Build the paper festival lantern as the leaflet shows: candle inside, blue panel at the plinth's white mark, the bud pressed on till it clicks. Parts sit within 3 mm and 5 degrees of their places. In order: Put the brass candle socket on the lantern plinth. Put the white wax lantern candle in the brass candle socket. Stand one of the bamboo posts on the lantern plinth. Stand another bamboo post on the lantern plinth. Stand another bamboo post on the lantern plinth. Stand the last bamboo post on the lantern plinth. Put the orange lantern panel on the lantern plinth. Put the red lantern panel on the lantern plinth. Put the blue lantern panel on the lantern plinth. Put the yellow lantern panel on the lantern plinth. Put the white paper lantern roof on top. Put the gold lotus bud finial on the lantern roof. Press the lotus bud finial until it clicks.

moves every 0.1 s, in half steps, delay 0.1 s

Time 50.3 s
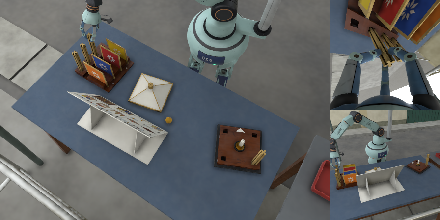C563 R403806512476590465449457425020t500481646i518507649m487508647e490703519

R500402500
R502386499500498500500
R511376492500496500500
R524384479502494499500
R548410454500494497500
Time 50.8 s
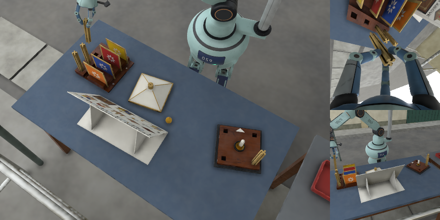C563 R405774510476591465451458424020t500482646i519506649m488509647e502689517

R571444431499494498500
R586474418500492500500
R591498414500492500500
R592512413499492498500
R592516416499492498500
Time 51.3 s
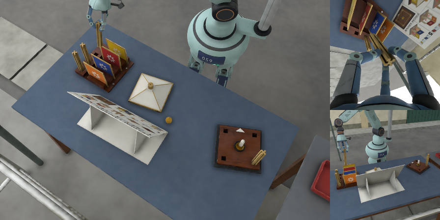C563 R428768488478590463456457421020t500482646i519506649m488509647e522675507

R590518417499492498500
R591518414500492497500
R591518414500492497500
R590518417500492500500
R590516417500492500500
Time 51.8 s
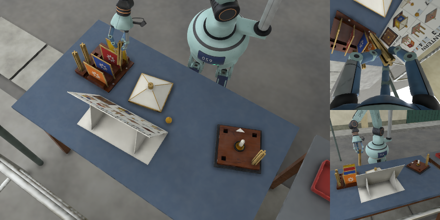C563 R453773465481591462462458418020t500482646i519506649m488509647e538669500

R592516416499492498500
R592518413499492498500
R589518415499492498500
R589516415499492498500
R589516415499492498500
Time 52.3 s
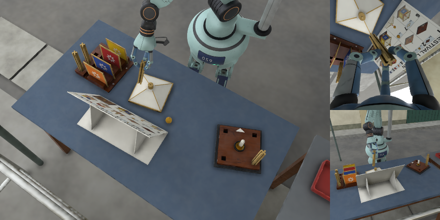C563 R478777442484591461467458415019t500482646i519506649m488509647e550666497

R593518414499492498500
R592518416499492498500
R591516414499492498500
R589516415499492498500
R591516411499492498500
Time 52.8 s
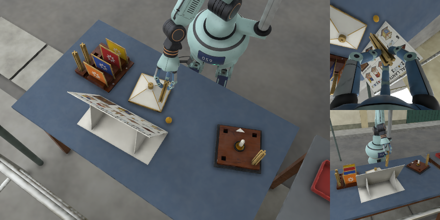C563 R501782421486591461473458413019t500482646i519506649m488509647e554666494

R589516412499492498500
R591518414499492498500
R591516414499492498500
R591516411499492498500
R589516412500492500500
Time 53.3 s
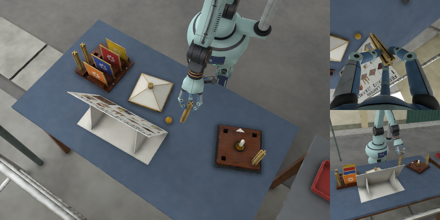C563 R529787396490591460479458411019t500482646i519506649m488509647e556670481

R591518411500492500500
R591518411499494498500
R591520411499494498500
R589522415
R579528423497496500500
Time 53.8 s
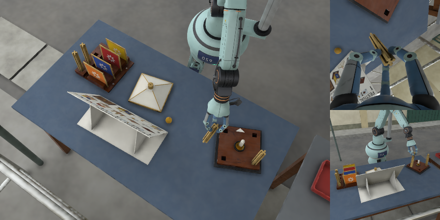C563 R552792375492591460484459410019t500482646i519506649m488509647e561676468

R568534431
R551540449
R532540466
R515534484
R502524496
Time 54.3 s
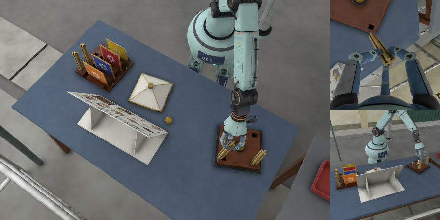C563 R567801361493591459486458410019t500482646i519506649m488509647e567686453

R497512500
hold
hold
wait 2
R498502501501502494500
R498506501501504492500
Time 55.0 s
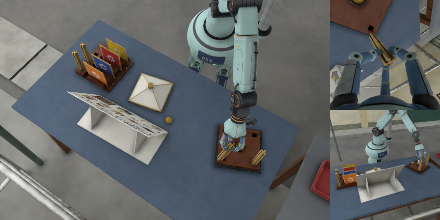C563 R567804361493591459485458410019t500482646i519506649m488509647e567688451

R498508501500508487500
R500508500501508484500
R498506501502506486500
R498506501502506489500
R501504502501504492500
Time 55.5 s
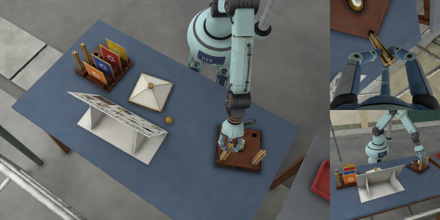C563 R567806361501592460475461411019t500482646i519506649m488509647e565689451

R501502502501502494500
hold
hold
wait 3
R500502500
hold
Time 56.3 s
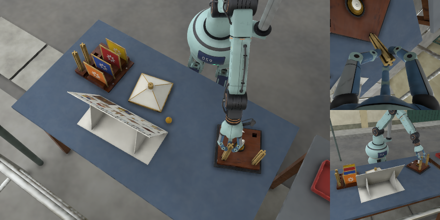C563 R567806361504592460472463412019t500482646i519506649m488509647e564689450

R500506500
R500508500
R500510500
R500510500
R500512500
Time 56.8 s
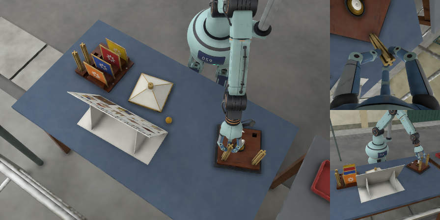C563 R567808361504592460472463412019t500482646i519506649m488509647e564690449

R500512500
R500512500
R500512500
R500508500
hold
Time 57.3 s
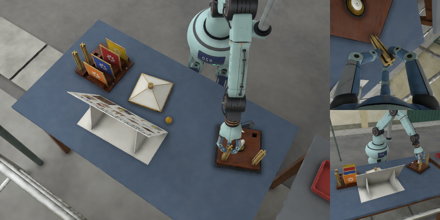C563 R567811361504592460472463412019t500482646i519506649m488509647e564692448

hold
R500502500t500499501i493499498m500499500
Rt500499500i499500500m500499500
Rt500498500i502501500m499501500
Rt500496499i504502499m498502499
Rt500491500i509507498m491506499
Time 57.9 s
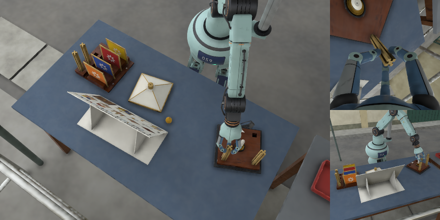C563 R567812361504592460472463412023t500480646i521507650m487510647e564692448

Ri508508497m488506499
Rt500496501i503505499m491503500
Ri499502499
R500492500m499499500
R500472500i498500500
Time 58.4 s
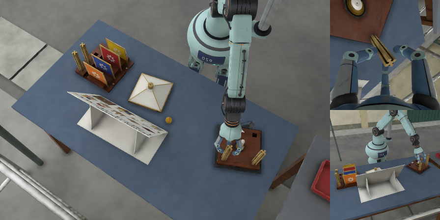C563 R567812361504592460472463412041t500472647i526514647m476514646e564692448

R496452505i498500500
R487438512
R468438527
R436452551501502502500
R411470572501504502500
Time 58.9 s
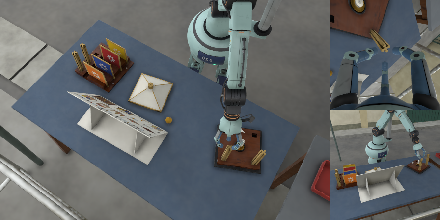C563 R561798365503592460472463412040t500472647i524514647m476514646e561682459

R403480581501506502500
R400486583501506504500
R398492584500506507500
R397496583500508510500
R398496584500510513500
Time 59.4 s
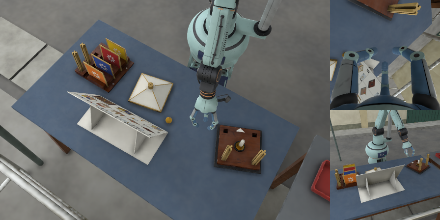C563 R534793387498591460469461413040t500472647i524514647m476514646e554674473

R400498583501510514500
R401498582502510516500
R400500583503510518500
R395500584503510518500
R395500584506510518500
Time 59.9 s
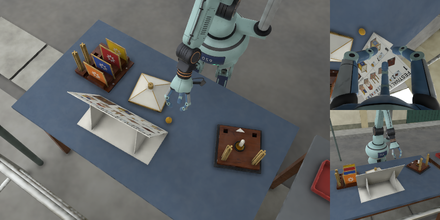C563 R510792407484590460467457416040t500472647i524514647m476514646e551670482

R397500586508512517500
R398500584509512516500
R397500583510510513500
R395500584507508510500
R393500588506508505500
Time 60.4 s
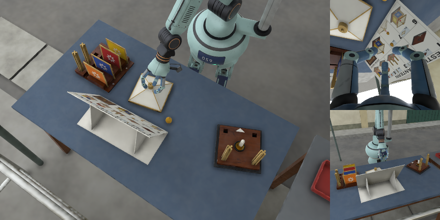C563 R482791429469589468465457417040t500472647i524514647m476514646e546670487

R395500587506508501500
R395500584503508498500
R395498584501508494500
R395498584500506493500
R399498582497504492500
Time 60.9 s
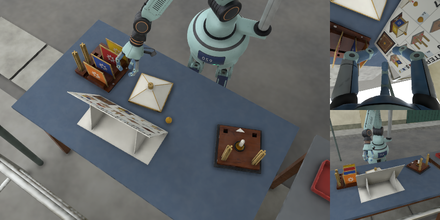C563 R450790454469591472458460418040t500472647i524514647m476514646e529674492

R398496584493504490500
R398496584493504490500
R397498583491504492500
R399502582492504493500
R399504582495504496500
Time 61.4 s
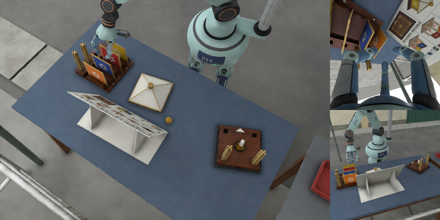C563 R425789475476591467452459422040t500472647i524514647m476514646e512682500

R401506582496504501500
R408512577
R421518565500502503500
R441528547
R462534529
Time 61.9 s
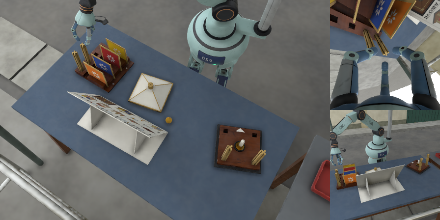C563 R398793497477591465450458425040t500472647i524514647m476514646e491702512

R484530512
R495522504
hold
R500504497500502500500
hold
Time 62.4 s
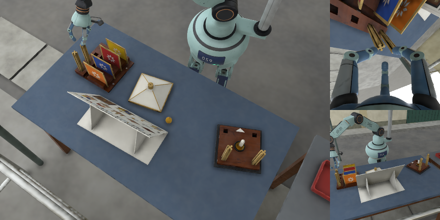C563 R394799499476590465450457425040t500472647i524514647m476514646e489705513

R500500500
hold
hold
R500512500
R500528500
R500542500
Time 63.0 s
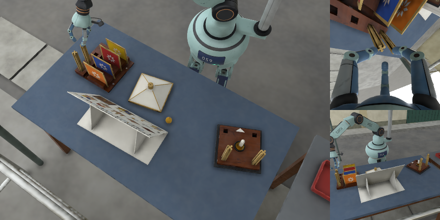C563 R395802499476590465449457425040t500472647i524514647m476514646e488707513

R500548500
R500544500
R502536499
R500522500
R501514502
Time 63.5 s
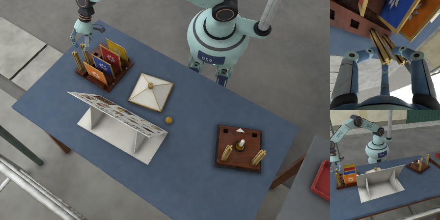C563 R395812499476591465449457425040t500472647i524514647m476514646e485711513

R501506502
R500502500
hold
hold
Rt500509500i491495500m508496501
Ri493496501m507496501
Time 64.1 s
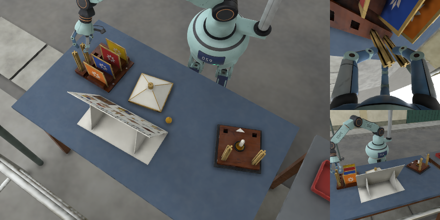C563 R395813499476590465449457425039t500473647i524514647m476514646e485712513

Rt500506500i492496501m507496501
Ri493496499m508495499
hold
Ri491495497m509495498
Rt500501499i488494495m512495496
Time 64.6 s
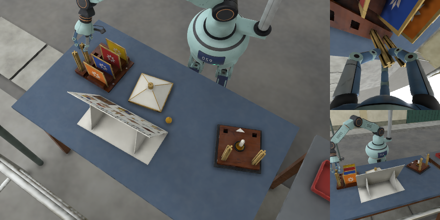C563 R395813499476590465449457425022t500480647i516508648m484508648e485712513

Rt500503498i486495495m513495495
Rt500504498i485496494m516495493
Rt500505498i483497493m517496492
Rt500506498i482498492m518497492
hold
R500498500
R500478500
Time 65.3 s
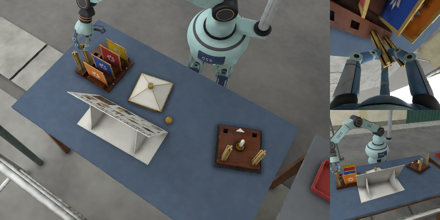C563 R395813499476590465449457425019t500481646i515508648m485508648e485712513

R500452500
R502432499
R500416500
R500394500
R504378499502498499500
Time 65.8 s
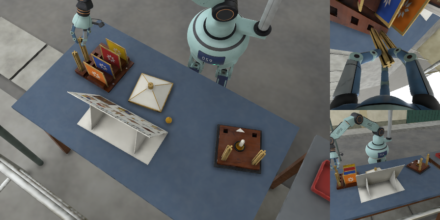C563 R395799499475590465449457425019t500482646i515508648m485508648e489705513

R517374490500496500500
R538384477500494500500
R567416457499494498500
R593452440499494498500
R605482430500492500500
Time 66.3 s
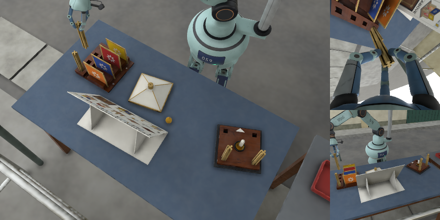C563 R406768492477590464452457423019t500482646i515508648m485508648e507685509

R609504428502492499500
R609516428500492497500
R610518427500492497500
R611518428499492498500
R610516430499492498500
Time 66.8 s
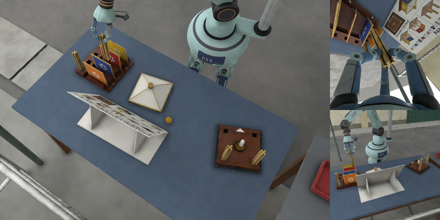C563 R432769475479591463457458420019t500482646i515508648m485508648e525674502

R608516431500492497500
R608518431500492497500
R610518430499492498500
R610516430499492498500
R611516431499492498500
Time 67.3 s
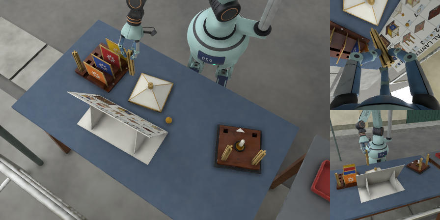C563 R466774454482591462463458417019t500482646i515508648m485508648e548666499

R611516431500492500500
R609516432500492500500
R612516433499492498500
R612516436499492498500
R613516437500492497500
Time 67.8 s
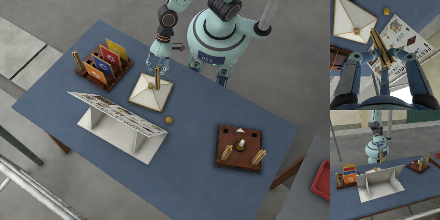C563 R494778437483591461469458415019t500482646i515508648m485508648e558664500

R614516439500492497500
R610516440499492498500
R599514448499494498500
R588512454499494498500
R580510460
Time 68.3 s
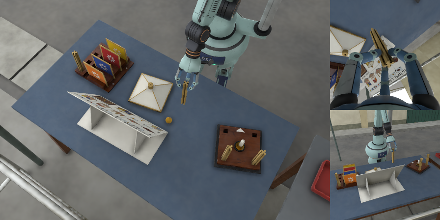C563 R526783421486591460474458413019t500482646i515508648m485508648e562664500

R575510463499496498500
R567508467499496498500
R567508469499496498500
R571510469499494498500
R576512468500494500500
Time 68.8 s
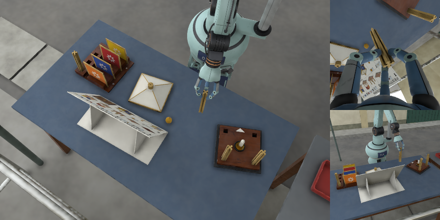C563 R544785412488591459477458412019t500482646i515508648m485508648e562665497

R585512466500496500500
R598514461499494498500
R610516457499494498500
R620518457500494497500
R625518456500494497500
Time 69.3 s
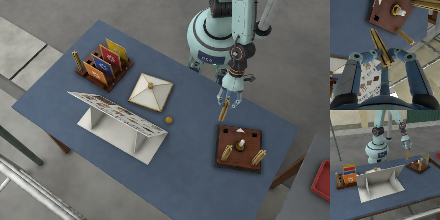C563 R572789401490591459483458411019t500482646i515508648m485508648e568668483

R622520456499494498500
R614526459
R601532464
R577540472
R548542481
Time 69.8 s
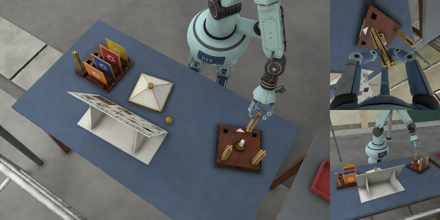C563 R601795392491591459486458410019t500482646i515508648m485508648e579675471

R523534490
R506524498
R500512500
R498504501
hold
